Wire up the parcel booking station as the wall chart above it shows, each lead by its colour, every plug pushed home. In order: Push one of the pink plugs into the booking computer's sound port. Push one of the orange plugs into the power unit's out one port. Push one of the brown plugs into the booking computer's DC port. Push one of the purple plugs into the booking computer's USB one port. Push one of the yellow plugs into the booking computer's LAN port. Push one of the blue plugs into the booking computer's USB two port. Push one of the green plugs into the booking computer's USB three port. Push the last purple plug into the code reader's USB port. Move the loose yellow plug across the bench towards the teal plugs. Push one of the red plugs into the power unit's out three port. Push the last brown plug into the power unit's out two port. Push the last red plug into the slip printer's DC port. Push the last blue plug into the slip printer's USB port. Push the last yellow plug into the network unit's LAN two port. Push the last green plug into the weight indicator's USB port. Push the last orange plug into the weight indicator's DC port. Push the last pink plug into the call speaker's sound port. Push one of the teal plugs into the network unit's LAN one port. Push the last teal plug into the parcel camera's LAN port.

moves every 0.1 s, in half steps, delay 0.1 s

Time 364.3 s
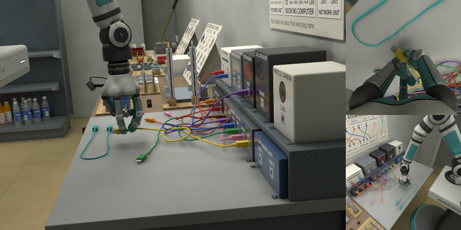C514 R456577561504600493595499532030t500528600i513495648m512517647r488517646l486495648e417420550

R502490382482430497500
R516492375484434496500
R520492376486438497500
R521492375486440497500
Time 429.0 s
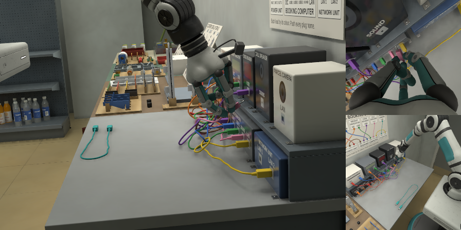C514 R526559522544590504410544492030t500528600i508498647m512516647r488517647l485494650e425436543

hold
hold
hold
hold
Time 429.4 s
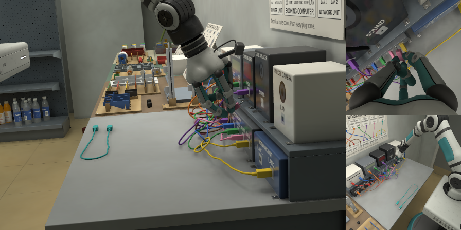C514 R526559522544590504410544492030t500528600i508498647m512516647r488517647l485494650e425436543

hold
hold
hold
hold
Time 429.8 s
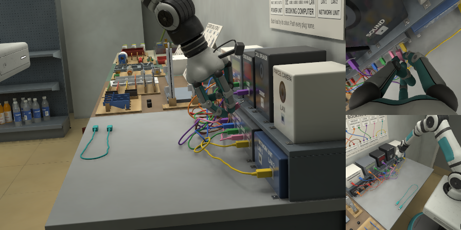C514 R526559522544590504410544492030t500528600i508498647m512516647r488517647l485494650e425436543

hold
hold
hold
hold
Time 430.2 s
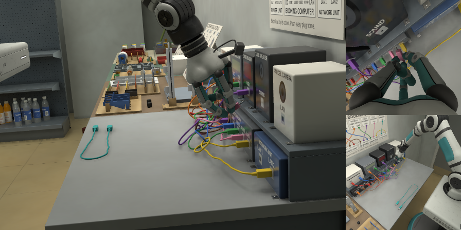C514 R526559522544590504410544492030t500528600i508498647m512516647r488517647l485494650e425436543

hold
hold
hold
hold
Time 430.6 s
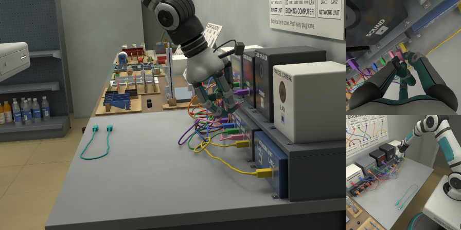C514 R526559522544590504410544492030t500528600i508498647m512516647r488517647l485494650e425436543

hold
hold
hold
hold
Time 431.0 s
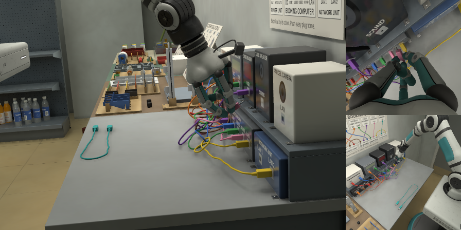C514 R526559522544590504410544492030t500528600i508498647m512516647r488517647l485494650e425436543

hold
hold
hold
hold
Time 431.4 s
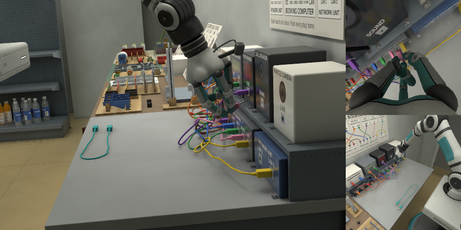C514 R526559522544590504410544492030t500528600i508498647m512516647r488517647l485494650e425436543

hold
hold
hold
hold
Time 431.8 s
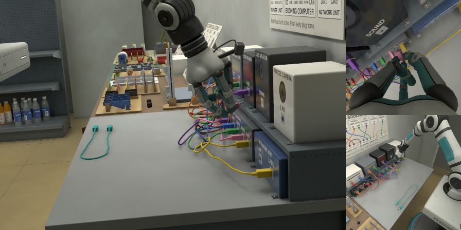C514 R526559522544590504410544492030t500528600i508498647m512516647r488517647l485494650e425436543

hold
hold
hold
hold
hold
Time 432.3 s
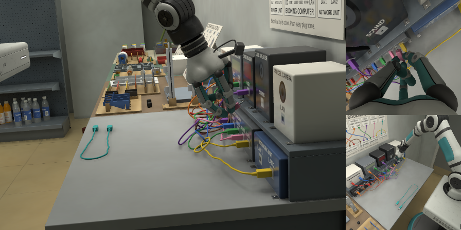C514 R526559522544590504410544492030t500528600i508498647m512516647r488517647l485494650e425436543

hold
hold
hold
hold
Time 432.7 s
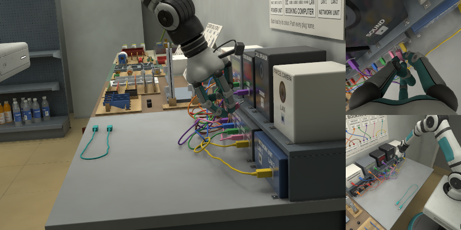C514 R526559522544590504410544492030t500528600i508498647m512516647r488517647l485494650e425436543

hold
hold
hold
hold
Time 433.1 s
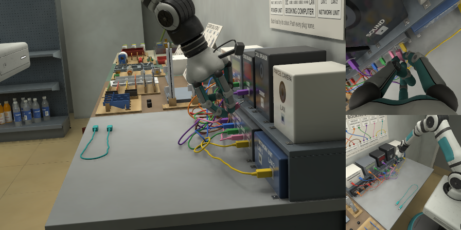C514 R526559522544590504410544492030t500528600i508498647m512516647r488517647l485494650e425436543

hold
hold
hold
hold
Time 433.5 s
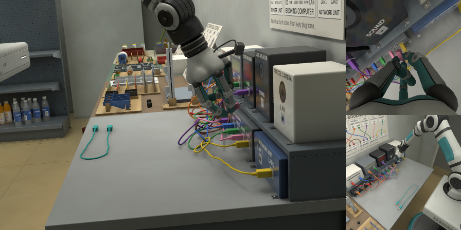C514 R526559522544590504410544492030t500528600i508498647m512516647r488517647l485494650e425436543

hold
hold
hold
hold
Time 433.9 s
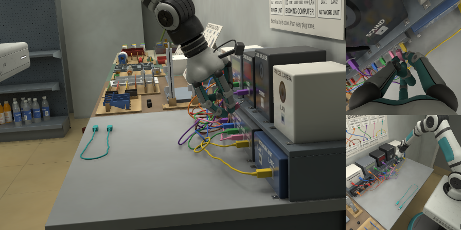C514 R526559522544590504410544492030t500528600i508498647m512516647r488517647l485494650e425436543

hold
hold
hold
hold
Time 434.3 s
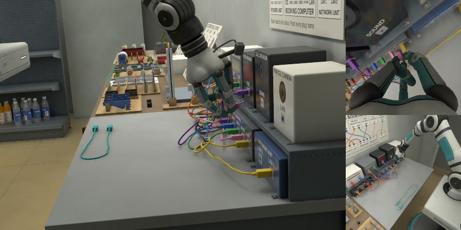C514 R526559522544590504410544492030t500528600i508498647m512516647r488517647l485494650e425436543

hold
hold
hold
hold
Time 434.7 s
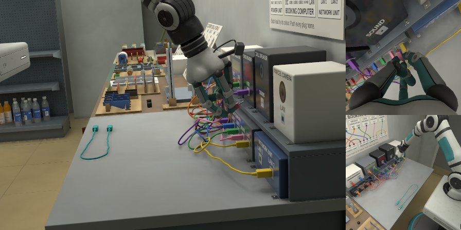C514 R526559522544590504410544492030t500528600i508498647m512516647r488517647l485494650e425436543

hold
hold
hold
hold
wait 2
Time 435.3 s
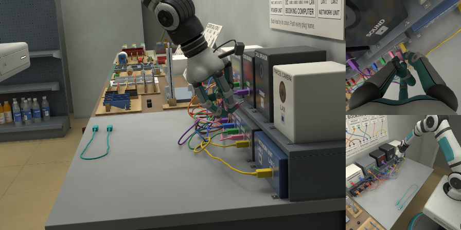C514 R526559522544590504410544492030t500528600i508498647m512516647r488517647l485494650e425436543

hold
hold
hold
hold
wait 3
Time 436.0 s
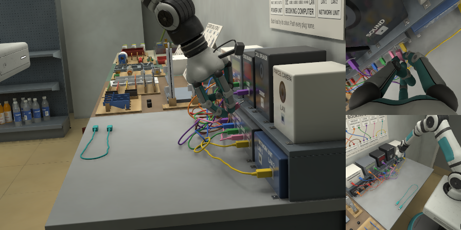C514 R526559522544590504410544492030t500528600i508498647m512516647r488517647l485494650e425436543

hold
hold
hold
hold
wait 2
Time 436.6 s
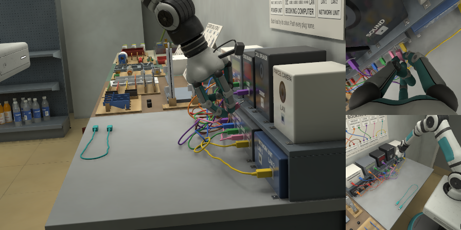C514 R526559522544590504410544492030t500528600i508498647m512516647r488517647l485494650e425436543

hold
hold
hold
hold
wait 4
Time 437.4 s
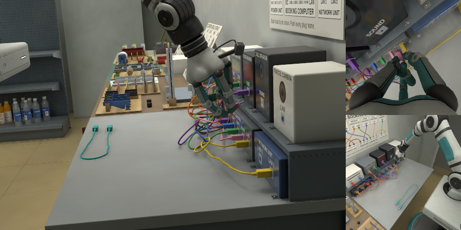C514 R526559522544590504410544492030t500528600i508498647m512516647r488517647l485494650e425436543

hold
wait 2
R474502496500496504500
R447510492499490513500
R430522482498482521500
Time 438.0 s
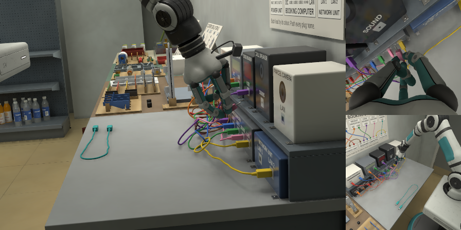C514 R521560521540592505409540489030t500528600i508498647m512516647r488517647l485494650e423434542

R424532476499476530500
R423540471498474536500
R425542467498474538500
R423544467498472536500
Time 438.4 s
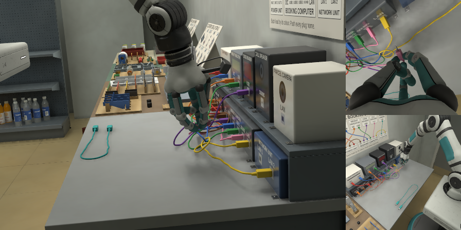C514 R504568516515598509406517472030t500528600i508498647m512516647r488517647l485494650e425437537

R427544468498472536500
R444552477498472536500
R473558487497474533500
R509552504499482523500
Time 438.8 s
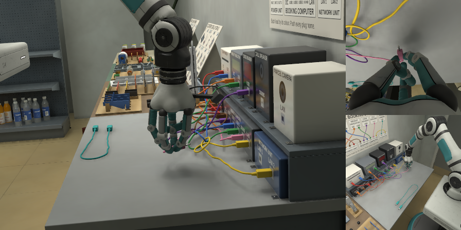C514 R492580510489599509412494453030t500528600i508499647m512516647r488517647l486492650e430448534

R535536514499492513500
R534524516
R522520509
R509512504
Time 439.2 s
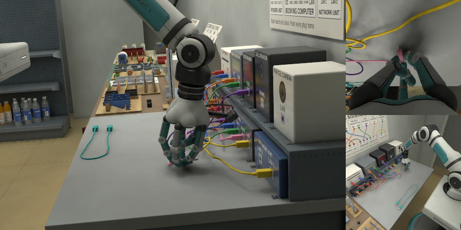C514 R499586513482598508414488450030t500528600i508499647m512516647r488517647l485493650e437458535

hold
hold
hold
hold
hold
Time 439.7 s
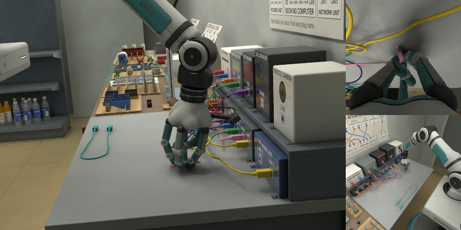C514 R499587513483598508414489450030t500528600i508498647m512516647r488517647l485493650e437459535

hold
hold
hold
hold
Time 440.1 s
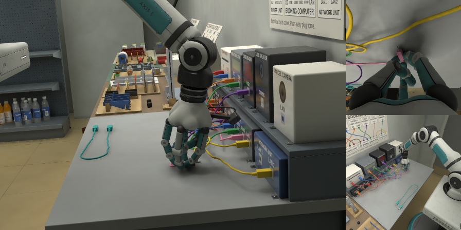C514 R499587513483598508414489450030t500528600i508498647m512516647r488517647l485493650e437459535

hold
hold
hold
hold
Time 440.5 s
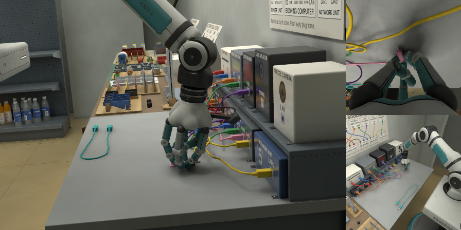C514 R499587513483598508414489450030t500528600i508498647m512516647r488517647l485493650e437459535

hold
hold
hold
hold
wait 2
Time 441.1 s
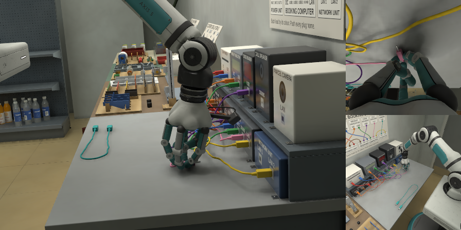C514 R499587513483598508414489450030t500528600i508498647m512516647r488517647l485493650e437459535

hold
hold
hold
hold
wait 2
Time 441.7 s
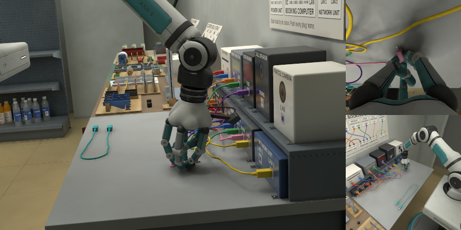C514 R499587513483598508414489450030t500528600i508498647m512516647r488517647l485493650e437459535

hold
hold
hold
hold
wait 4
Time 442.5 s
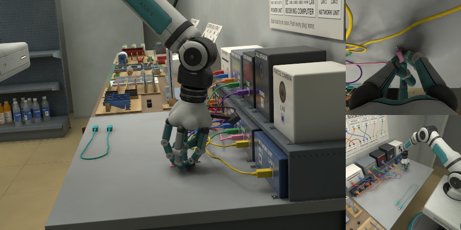C514 R499587513483598508414489450030t500528600i508498647m512516647r488517647l485493650e437459535

hold
hold
hold
hold
hold
